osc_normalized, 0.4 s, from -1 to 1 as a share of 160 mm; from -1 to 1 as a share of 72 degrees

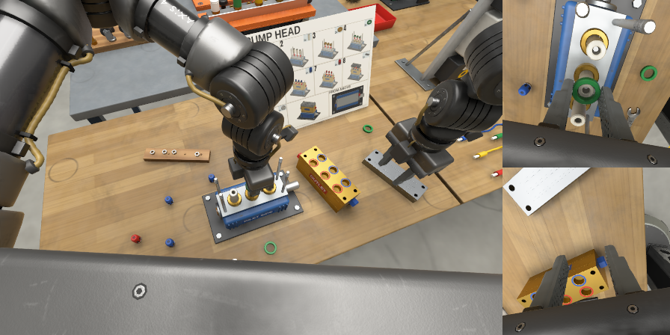R 398 -311 141, 0 0 -100, -92 -39 0, 44. L 352 13 131, 1 0 -100, -92 -39 -1, 31. Base. Head 3 60. Camera 116 3 620, 50 2 -87, 5 -100 0

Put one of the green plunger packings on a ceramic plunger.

[0.000, 0.000, 0.000, 0.000, 0.000, 0.000, 0.20, 0.000, -0.001, -0.062, 0.000, 0.000, 0.000, 0.99, 0.000, 0.000, 0.000, 0.000, 0.000]
